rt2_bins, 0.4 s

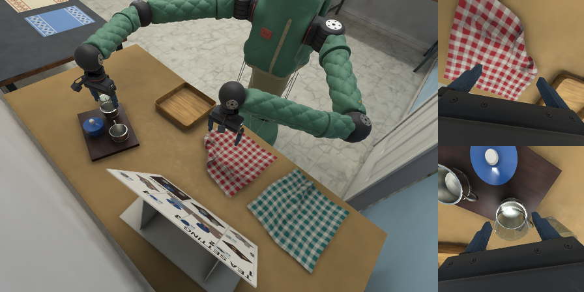R 932 -419 900, 0 0 -100, 18 -98 0, 81. L 813 87 932, 0 0 -100, 0 -100 0, 110. Base. Camera 1325 276 1618, -54 -21 -81, -51 85 12

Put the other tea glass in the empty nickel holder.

0 99 114 158 128 128 128 68 128 128 128 128 128 128 0 128 128 128
